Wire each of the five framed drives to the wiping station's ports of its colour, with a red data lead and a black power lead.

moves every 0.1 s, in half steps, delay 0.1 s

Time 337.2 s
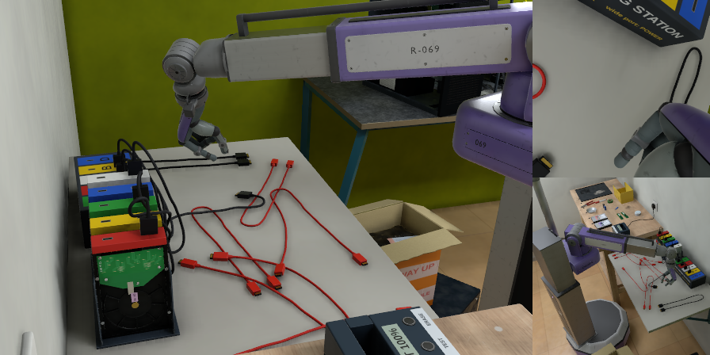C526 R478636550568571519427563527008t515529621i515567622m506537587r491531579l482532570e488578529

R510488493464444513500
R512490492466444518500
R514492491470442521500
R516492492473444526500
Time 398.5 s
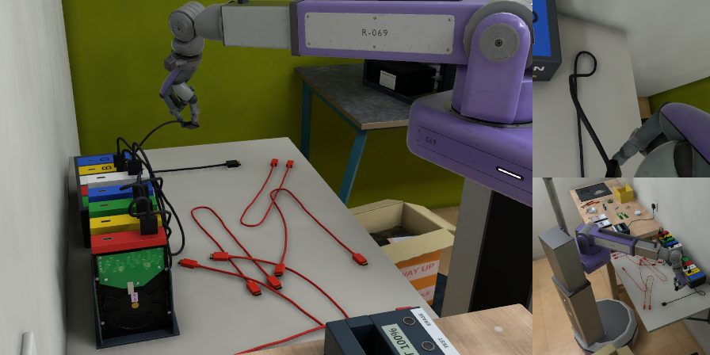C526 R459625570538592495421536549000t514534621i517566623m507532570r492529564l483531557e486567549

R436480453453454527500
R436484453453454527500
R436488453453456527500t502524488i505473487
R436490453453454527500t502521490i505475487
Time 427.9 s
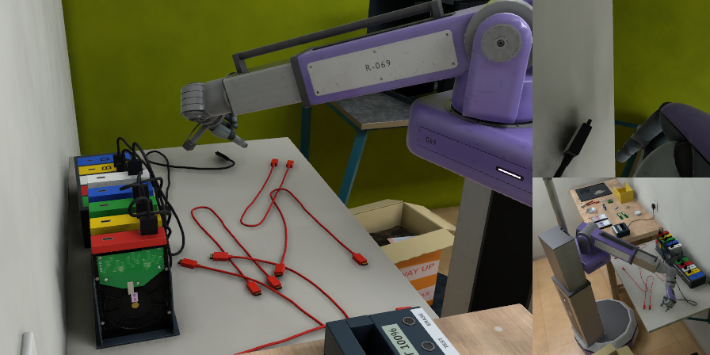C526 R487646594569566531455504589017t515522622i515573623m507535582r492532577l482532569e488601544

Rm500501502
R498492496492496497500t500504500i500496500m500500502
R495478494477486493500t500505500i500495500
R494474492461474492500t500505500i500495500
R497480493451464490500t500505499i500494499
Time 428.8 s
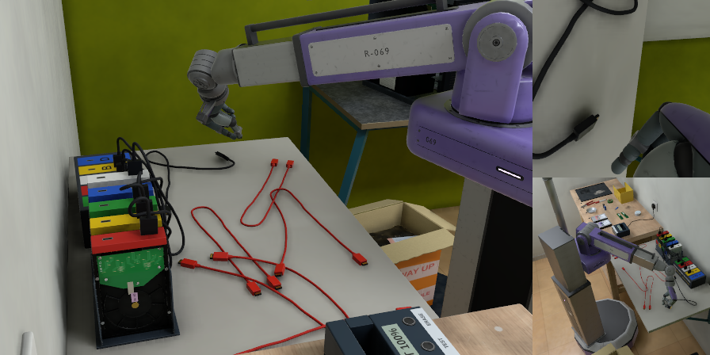C526 R486642592566571525436537567000t516536620i516558621m507535585r492531577l482532569e493587552

R498490490462442509500t499495502i499506501
R499492489467440514500t499494502i499507501
R501494488474438519500
R501494488480438523500
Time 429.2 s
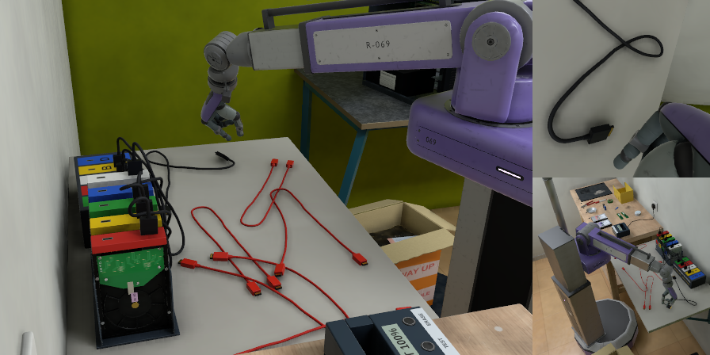C526 R484641590555579527417548527004t515531622i515564623m506536587r492531578l482532570e502581559

R501494488486438526500
R501496488492440530500
R502498486499442536500
R504500485505444539500
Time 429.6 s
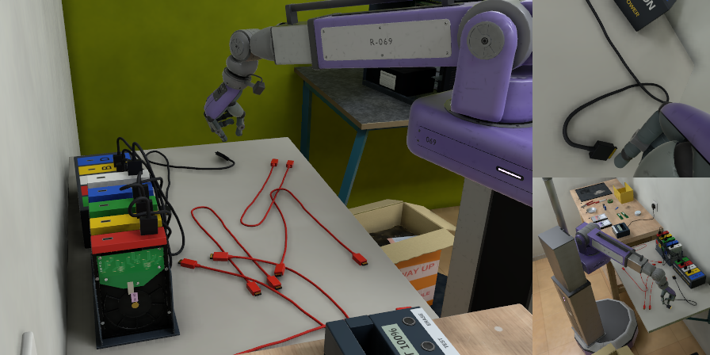C526 R483640588524590536408533479007t515530622i515566623m506536587r492531579l482533571e514580563

R504504485512448541500
R502506486519452544500
R502508486528456545500
R502510486535460546500
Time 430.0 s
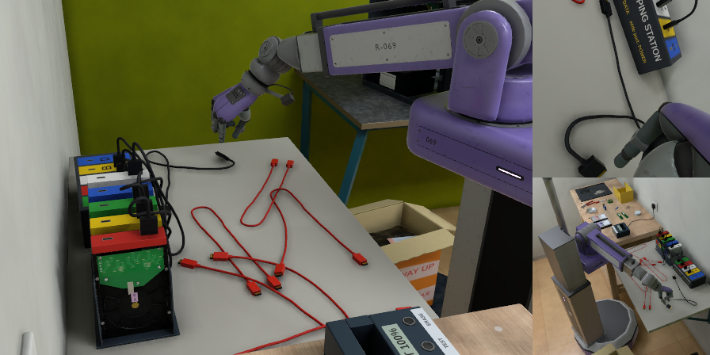C526 R482641585484588544415511448007t515530622i515566623m506536587r492531579l482533571e528585563

R500518487533470537500
R499530487524482527500
R495530489513490514500
R497518493
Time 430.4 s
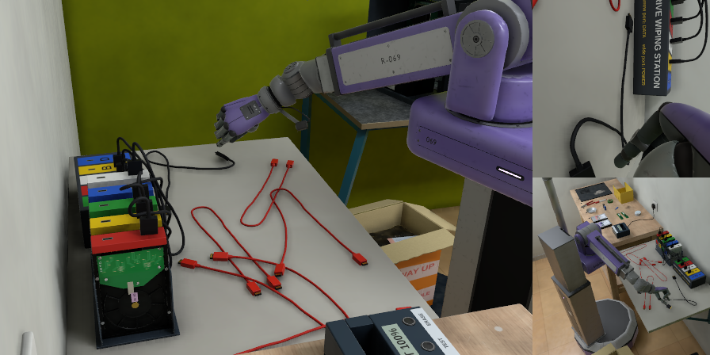C526 R481644583454570554426503433007t515530622i515566623m506536587r492531579l482533571e538595559

hold
hold
hold
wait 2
R497500499
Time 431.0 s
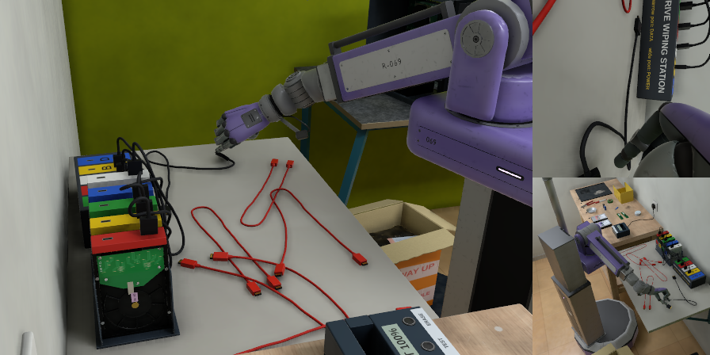C526 R480646583451568555427503431007t515530622i515566623m506536587r492531579l482533571e538598559

hold
hold
R499498498
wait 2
R505500506
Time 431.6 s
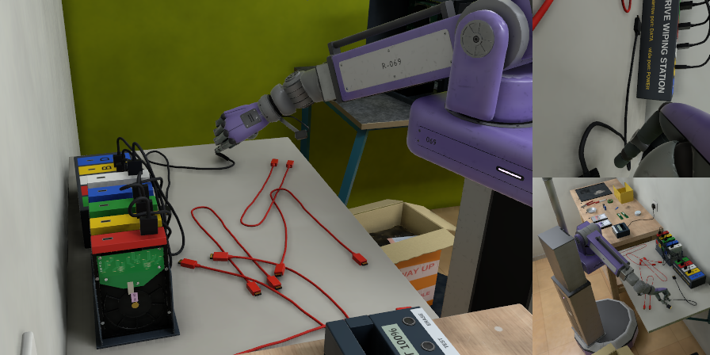C526 R480646583451568555427503431007t515530622i515566623m506536587r492531579l482533571e538598559

R510502513
R513502518
R512502521
R512502521
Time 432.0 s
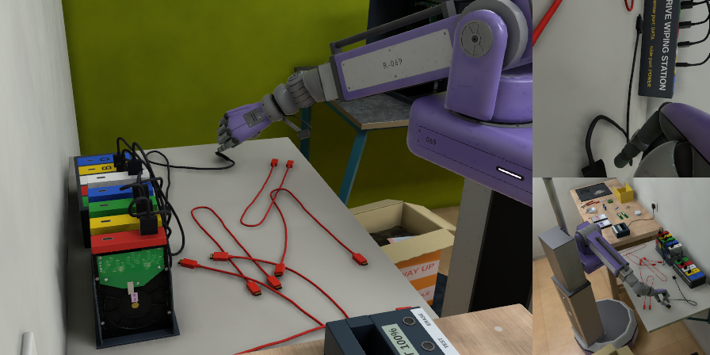C526 R482647585451568555428503431007t515530622i515566623m506536587r492531579l482533571e539598560

R510502517
R507504510
R504506503
R498510496
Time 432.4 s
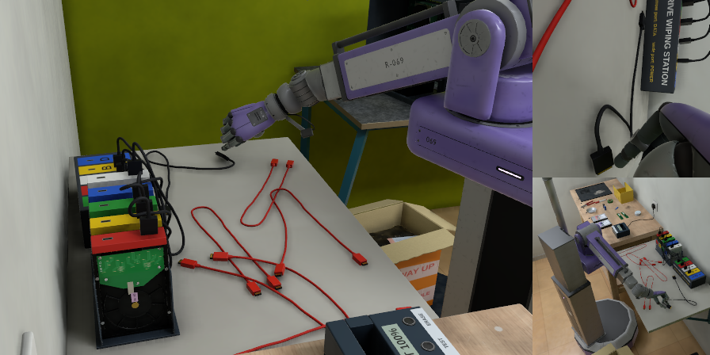C526 R484647588451568555427503431007t515530622i515566623m506536587r492531579l482533571e540599563

R494512492
R489514490
R487512486
R486514484
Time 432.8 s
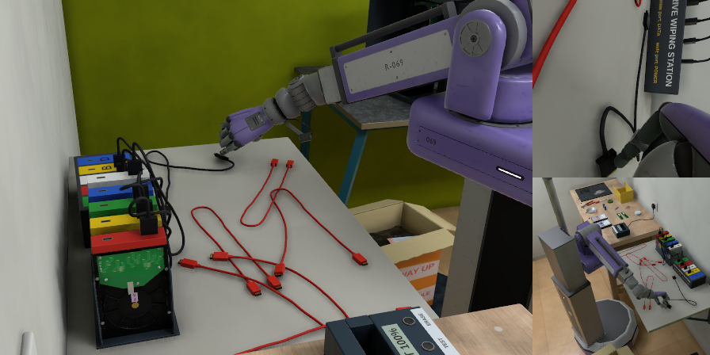C526 R482650587451568555427503431007t515530622i515566623m506536587r492531579l482533571e539601563

R487514486
R487510486
R488506488
R491506491
